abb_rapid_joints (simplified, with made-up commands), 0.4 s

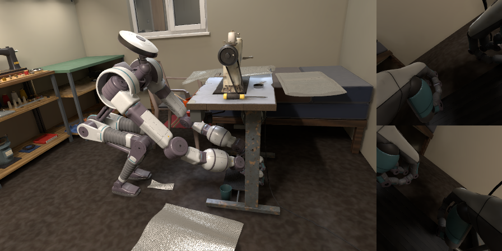R joints 87 3 -64 42 1 -29 54, 948 60 55, 15 3 -99, 97 20 15, 0, tips 22 49 129, 30 63 132, 9 56 78. L joints 74 18 -33 54 9 -29 29, 947 242 55, 15 1 -99, -99 -1 -15, 0, tips 23 -49 129, 32 -62 132, 9 -54 81. Torso joints 15. Base. Camera 953 -1391 1132, -28 88 -39, 96 27 -8
T_ROB_R: MoveAbsJ [87.0,3.4,-64.0,41.7,1.2,-29.2,54.2], v10, fine, tool0;
T_ROB_R: g_MoveTo 0.0;
T_ROB_R: Set_thumb [22.0,48.7,128.9];
T_ROB_R: Set_index [30.0,63.0,132.3];
T_ROB_R: Set_middle [9.0,55.5,78.0];
T_ROB_L: MoveAbsJ [74.0,18.4,-32.9,54.0,8.8,-29.0,29.3], v10, fine, tool0;
T_ROB_L: g_MoveTo 0.0;
T_ROB_L: Set_thumb [22.9,-48.8,129.5];
T_ROB_L: Set_index [31.6,-62.2,132.4];
T_ROB_L: Set_middle [8.7,-54.0,80.8];
Set_torso [15.2];
Set_base [0.0,0.0,0.0];

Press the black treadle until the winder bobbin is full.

T_ROB_R: MoveAbsJ [87.0,3.2,-64.5,40.7,1.1,-29.8,52.9], v40, fine, tool0;
T_ROB_R: g_MoveTo 0.1;
T_ROB_R: Set_thumb [24.4,52.6,128.7];
T_ROB_R: Set_index [29.7,60.5,131.4];
T_ROB_R: Set_middle [9.0,54.9,82.2];
T_ROB_L: MoveAbsJ [74.1,18.3,-33.3,53.2,9.3,-29.4,29.0], v30, fine, tool0;
T_ROB_L: Set_thumb [24.0,-46.9,131.4];
T_ROB_L: Set_index [29.3,-65.7,134.0];
T_ROB_L: Set_middle [8.7,-55.7,80.3];
Set_torso [14.3];
Set_base [0.2,0.0,0.0];
